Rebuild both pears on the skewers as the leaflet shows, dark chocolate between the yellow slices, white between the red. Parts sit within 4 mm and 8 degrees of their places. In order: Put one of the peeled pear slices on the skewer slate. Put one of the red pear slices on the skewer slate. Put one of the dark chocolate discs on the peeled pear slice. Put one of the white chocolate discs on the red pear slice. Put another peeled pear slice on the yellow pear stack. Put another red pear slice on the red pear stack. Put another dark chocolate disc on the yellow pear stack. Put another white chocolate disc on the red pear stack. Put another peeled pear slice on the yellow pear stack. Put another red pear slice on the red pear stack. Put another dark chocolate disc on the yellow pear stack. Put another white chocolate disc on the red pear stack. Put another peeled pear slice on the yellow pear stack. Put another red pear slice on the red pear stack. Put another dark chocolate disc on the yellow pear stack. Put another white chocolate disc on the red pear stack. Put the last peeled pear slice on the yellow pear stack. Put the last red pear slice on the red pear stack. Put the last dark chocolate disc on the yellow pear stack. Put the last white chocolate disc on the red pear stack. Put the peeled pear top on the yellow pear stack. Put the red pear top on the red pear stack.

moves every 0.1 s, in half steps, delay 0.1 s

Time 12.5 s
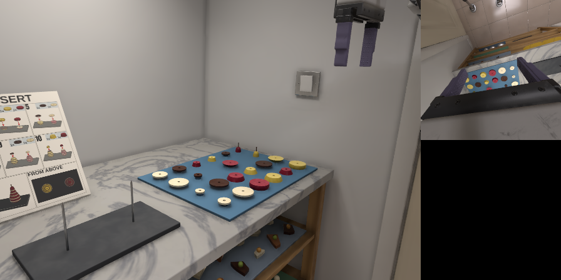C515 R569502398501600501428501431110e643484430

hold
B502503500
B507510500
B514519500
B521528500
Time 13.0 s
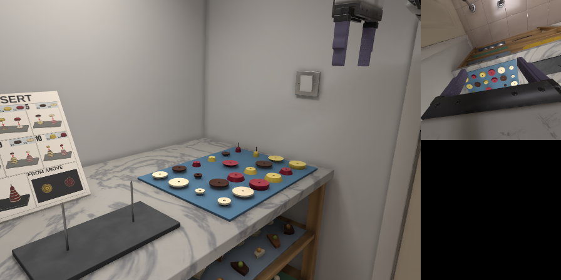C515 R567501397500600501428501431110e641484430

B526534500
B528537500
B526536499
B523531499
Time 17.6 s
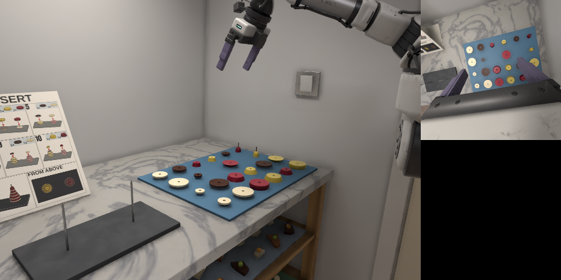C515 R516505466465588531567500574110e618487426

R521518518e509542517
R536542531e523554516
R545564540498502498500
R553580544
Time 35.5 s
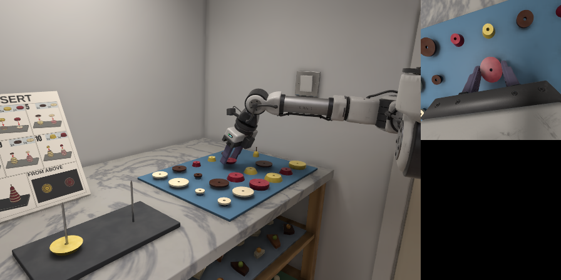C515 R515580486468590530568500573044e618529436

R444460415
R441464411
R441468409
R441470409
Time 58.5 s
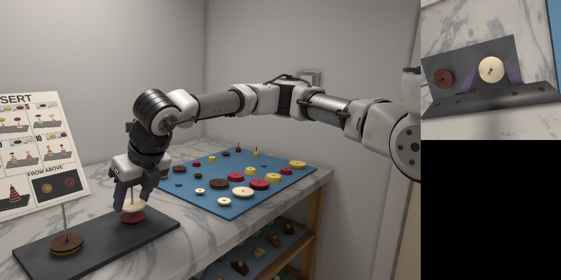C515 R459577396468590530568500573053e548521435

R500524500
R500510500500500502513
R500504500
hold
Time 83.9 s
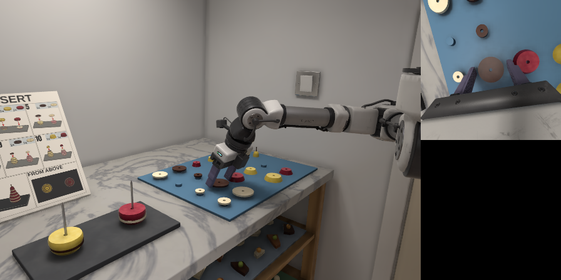C515 R507583448468590530568500573067e616536437

hold
R500500500500500500484
hold
hold
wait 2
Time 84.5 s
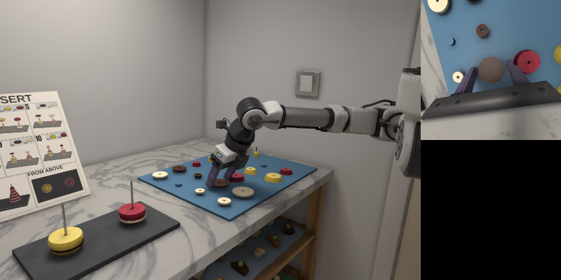C515 R507584448468590530568500573059e616536437

hold
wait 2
R500484500
R496466496
R482446478
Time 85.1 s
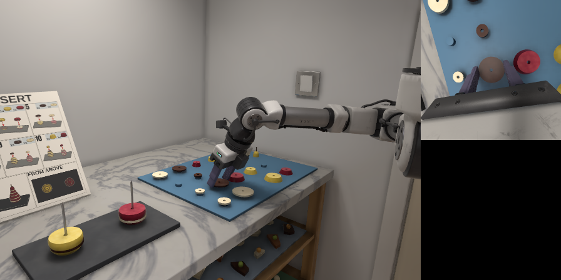C515 R507583448468590530568500573053e616536437

R463438459
R444440441
R433448433
R428456426
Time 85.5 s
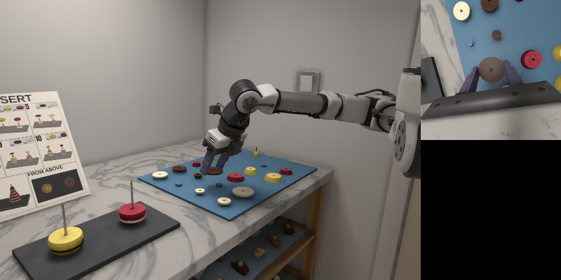C515 R500571440468590530568500573053e608529440

R428460424
R426466422
R424468422
R424472420e388482495
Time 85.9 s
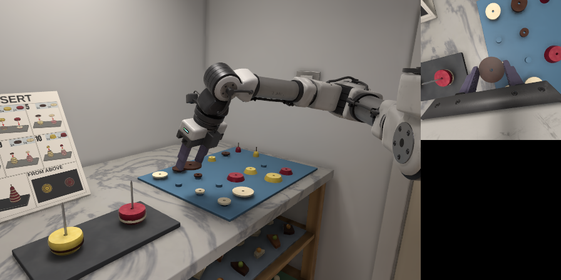C515 R486563425468590530568500573053e587522443

R424476420e387484487
R424478420e389478479
R424480420
R424482420
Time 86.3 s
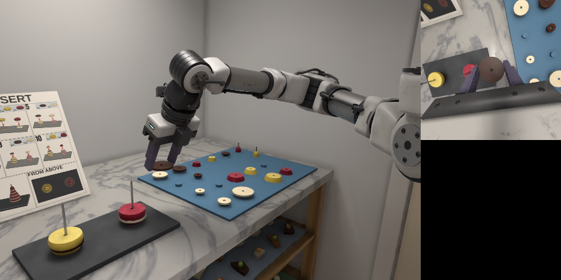C515 R470557408468590530568500573053e564517440

R424484420
R422486418
R422490418498500500500
R424494420
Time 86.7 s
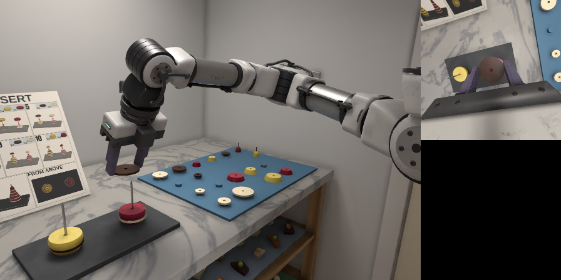C515 R455554391468590530568500573053e543513431

R426500422
R435506431
R446514444
R465518463
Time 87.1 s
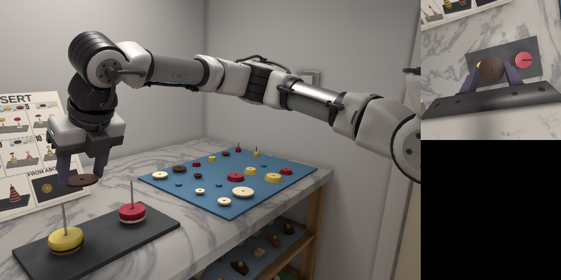C515 R440554375468590530569500573053e525511419

R481522480
R492514493
hold
hold
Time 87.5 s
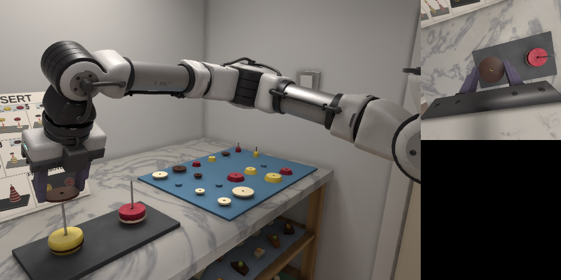C515 R435557370468590530568500573053e520513414

hold
R500500500
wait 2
R500510498
R500520498
R500530500
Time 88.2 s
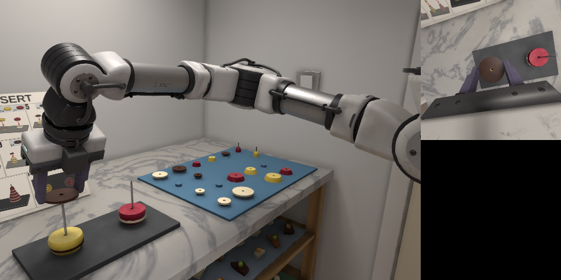C515 R435559370468590530568501573053e520513414

R500538500
R500554500
R500566500
R500562500e496540502
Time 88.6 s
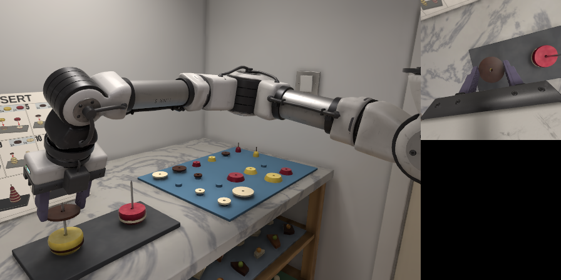C515 R435568370468590529568500573053e520517415

R500546502e496530500
R500526500
R500512500500500500514
R500504500
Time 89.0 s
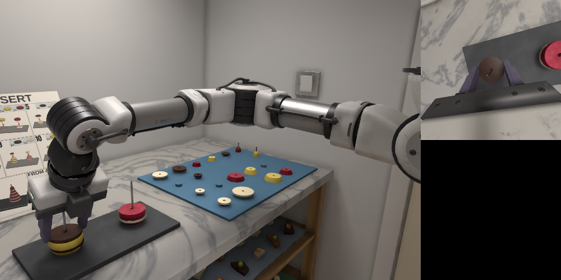C515 R435576370468590529568500573053e519523415

R500502500
hold
hold
hold
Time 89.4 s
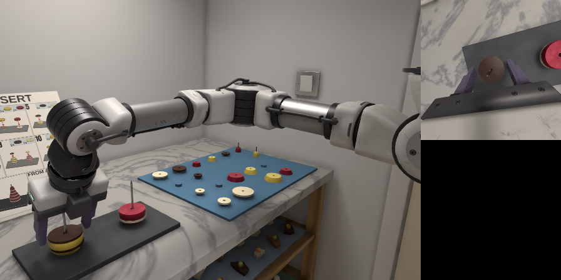C515 R435576370468590530568500573067e519523415

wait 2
R500482500
R500460500
R502430502
R506410504
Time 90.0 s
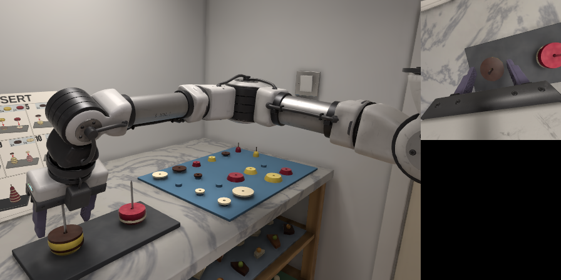C515 R435571370468590529568500573067e519521415

R525402518
R546410532
R568434550
R583462561
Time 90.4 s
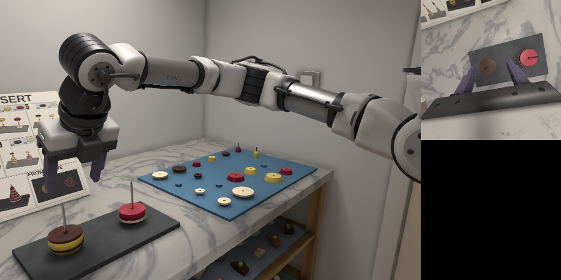C515 R441552375468590530568500573067e524512418

R593486566
R595502568
R595512568e602520556
R595520568e606528551
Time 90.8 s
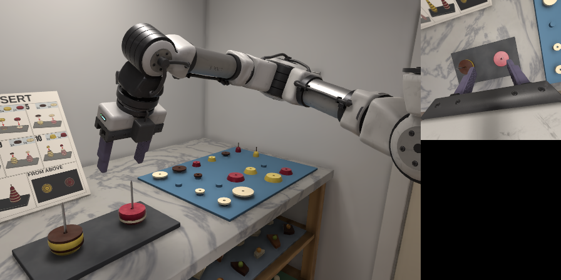C515 R460550388468590530568500573067e542510430

R593526566
R593532566
R591534565
R591536565500500500500
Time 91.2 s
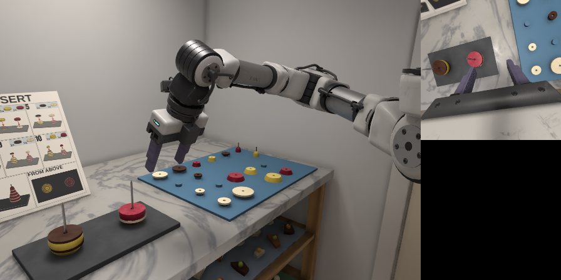C515 R479555402468590530568500573067e564515440

R591540565
R589542563
R589544563
R587544561
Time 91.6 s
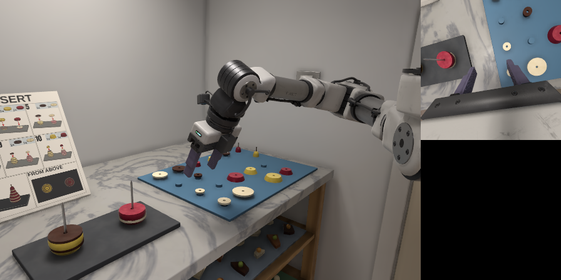C515 R497563415468590529568501573067e591523442

R587548561
R584550559
R572548552502500500500
R561542543
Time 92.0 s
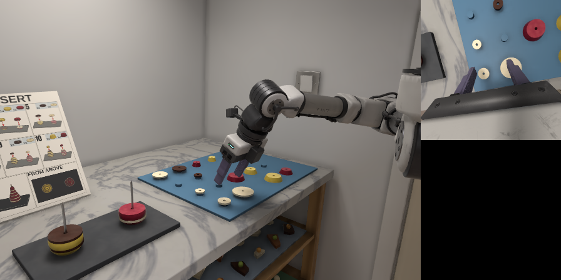C515 R516574429468590530568500573067e622533434

R542534529
R527526518
R511514509
hold
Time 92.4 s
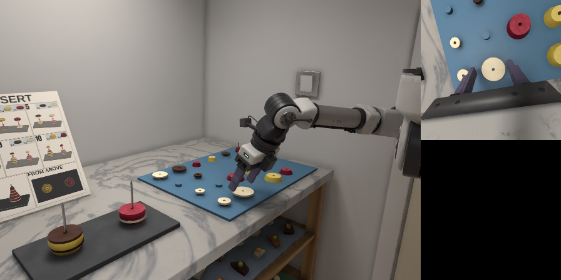C515 R522580433468590530568500573067e630537430

hold
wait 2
R500506500
R502512500
R502516500
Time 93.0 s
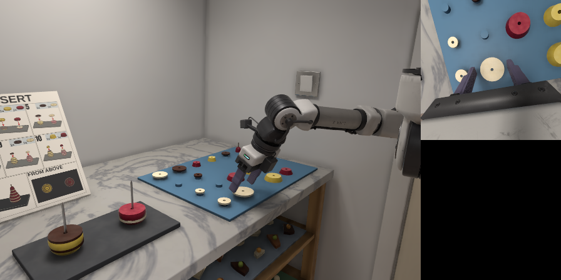C515 R522581433468590530568500573067e630537430

R502516500
R500514500
hold
hold
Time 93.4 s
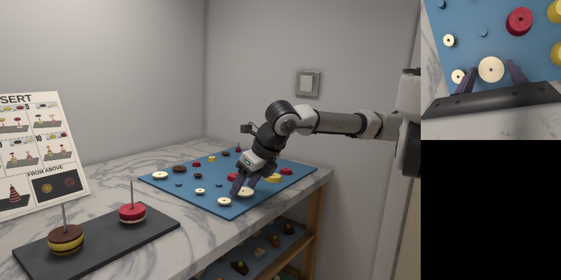C515 R523584433468590530568500573067e631539429

R500500500
R500500500500500500484
hold
hold
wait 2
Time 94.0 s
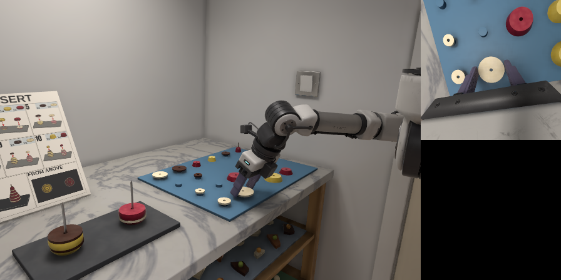C515 R522584433468590530568500573054e631539429

hold
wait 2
R496484498
R488466495
R469446484
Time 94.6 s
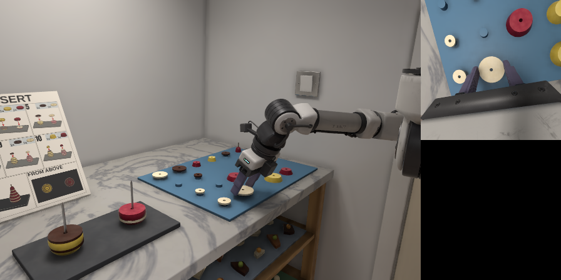C515 R522582433468590530568500573053e630538429

R448438470
R429436458
R417442453
R410450449
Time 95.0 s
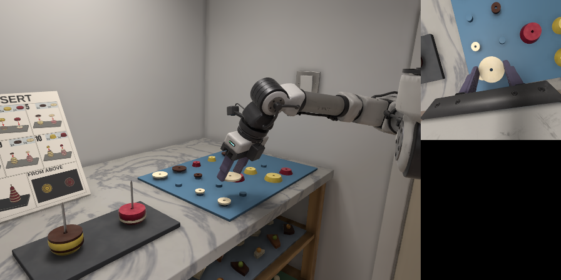C515 R511569426468590530568500573053e618531436

R408458447
R406462446
R406466446500500500500e369470508
R404470444
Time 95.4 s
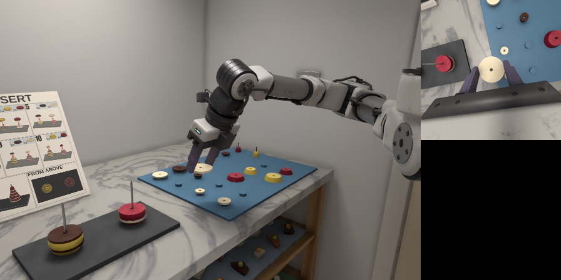C515 R490560414468590530568500573053e585521443

R402476442
R402480444500500500500
R406484446
R416494451
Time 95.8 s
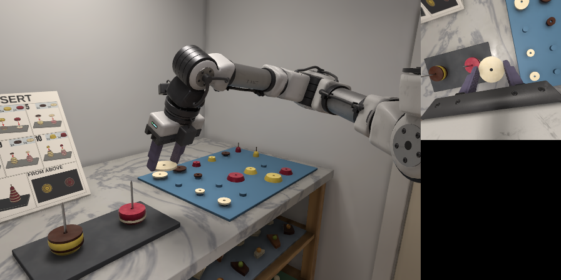C515 R472556404469590530568499573053e566517440

R429502460
R452510472
R471514484
R489512493
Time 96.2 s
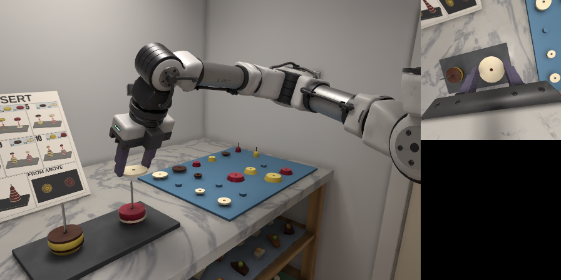C515 R460556396468590530568499573053e549514435

R496506498
hold
hold
hold
R500510500
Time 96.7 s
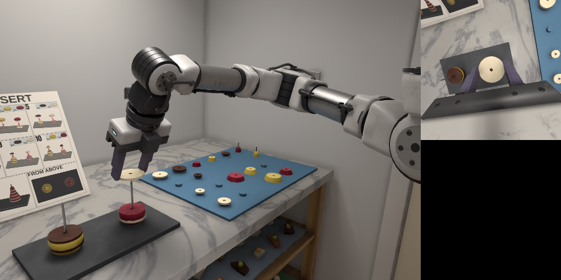C515 R459558396468590530568500573053e548515434

R500520500
R500530500
R500536500
R500552500
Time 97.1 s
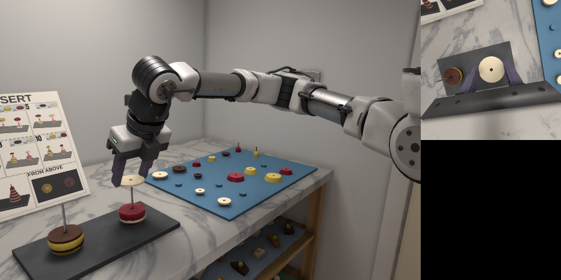C515 R459562396468590530568500573053e548517434

R500566500
R500564500
R500548498
R500528498
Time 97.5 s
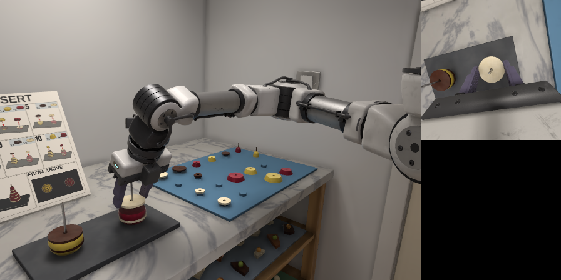C515 R459574396468590530568500573053e548523435

R500512500500500500514
hold
hold
hold
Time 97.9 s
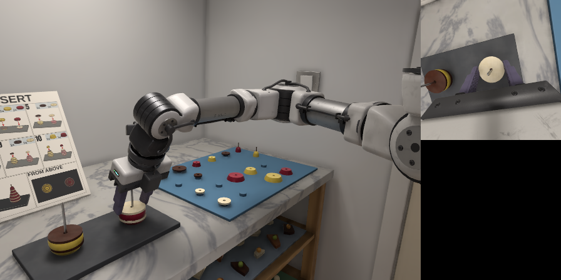C515 R459577396468590530568500573053e548524435

hold
hold
hold
hold
R500482500
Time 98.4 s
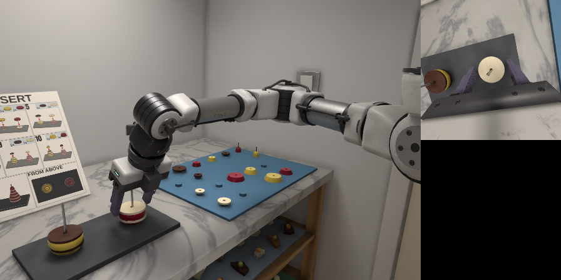C515 R459577396468590530568500573067e548524435

R500460500
R500430500
R504412502e502466498
R517416511e520470506
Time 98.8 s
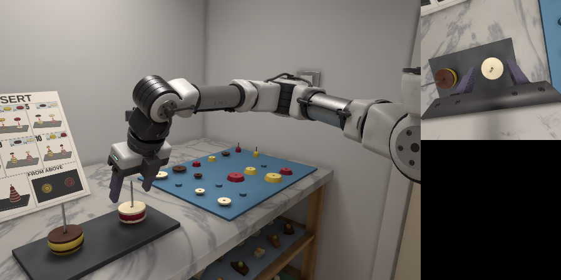C515 R459567396468590530568500573067e548521435

R536434527e541476513
R562460547e578486526
R583480563
R597498570
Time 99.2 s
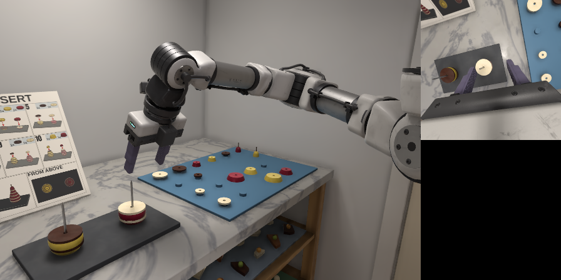C515 R468555402468590530568500573067e556516437

R597508572
R597516570
R597520570
R595522570
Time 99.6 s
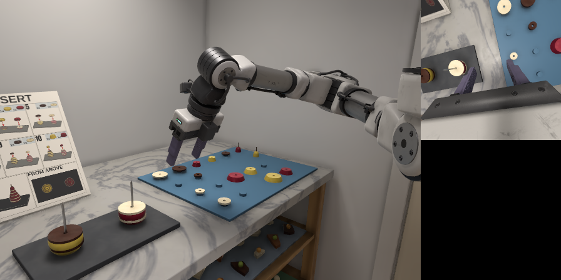C515 R488557417468590530568500573067e581519442

R595524570
R595526570
R595528570500500500500
R595530570e618544455
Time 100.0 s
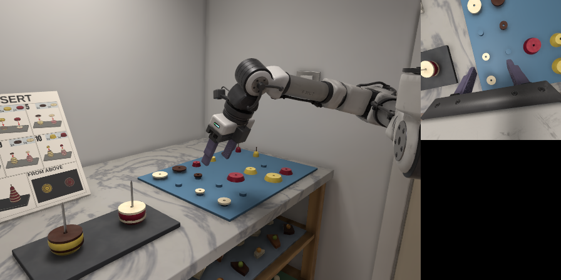C515 R509562433468590530568500573067e614528438

R595532568e606544448
R593532568
R593534568
R593536568
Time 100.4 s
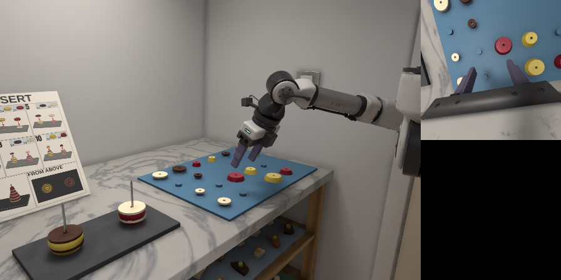C515 R526568446468590530568500573067e631534430

R591538565
R580536558
R566534547
R547530534
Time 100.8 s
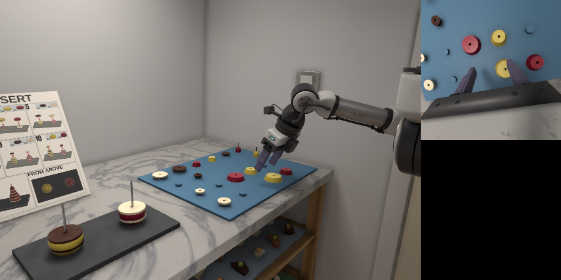C515 R543576459468590530568500573067e646541417

R528522520
R513512509
hold
hold
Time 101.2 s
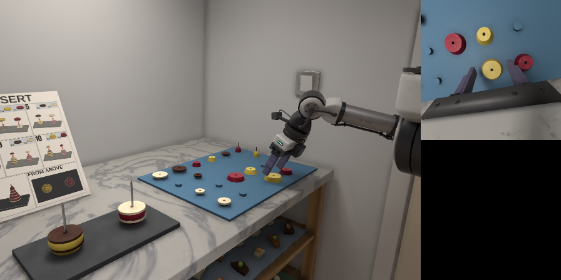C515 R548580462468590530568500573067e650544412

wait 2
R500510502
R500520502
R500528500
R500528500
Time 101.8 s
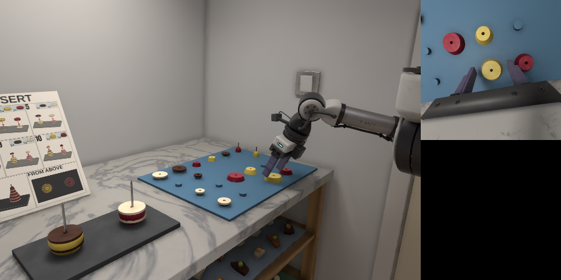C515 R548581463468590530568500573067e650544412

R500520500
R500510500
hold
hold
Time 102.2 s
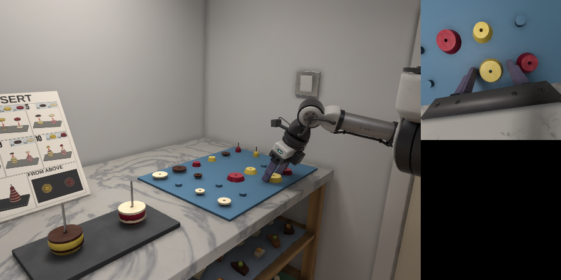C515 R548585463468590530568500573067e650546411

R500504500500500500476
hold
hold
hold
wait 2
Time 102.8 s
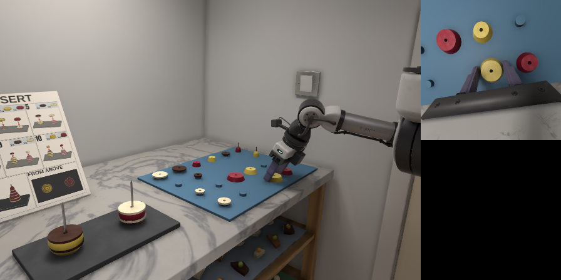C515 R548585463468590530568499573049e650546411

hold
hold
hold
R494490498
R487472491
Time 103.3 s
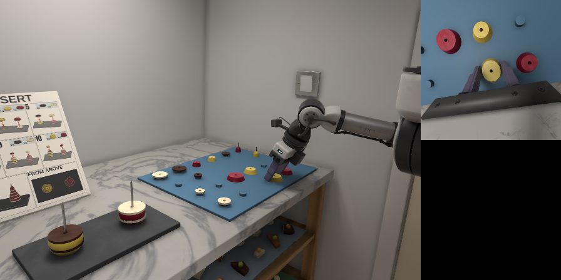C515 R548585463468590530568499573044e650547411

R468450475
R451440460
R432444446
R421452438
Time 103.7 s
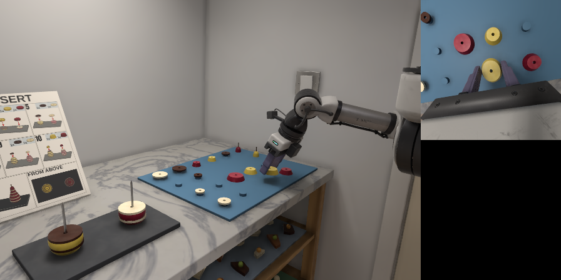C515 R543577458468590530568500573044e647542416

R415460433
R415464433
R413470431e413472559
R411472431e403472557
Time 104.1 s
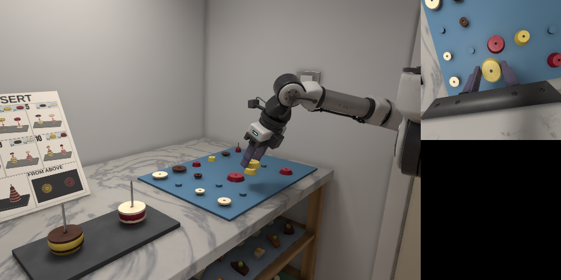C515 R526568445468590530568499573044e633534428

R411476431498500500500e393472554
R411476431
R411480429
R411478431
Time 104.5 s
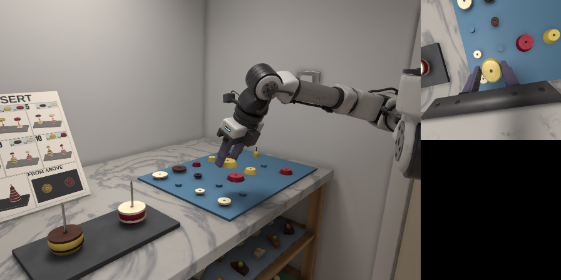C515 R509563430469590530568500573044e612528438

R411484429
R411484429
R411486431
R411486431e374480492
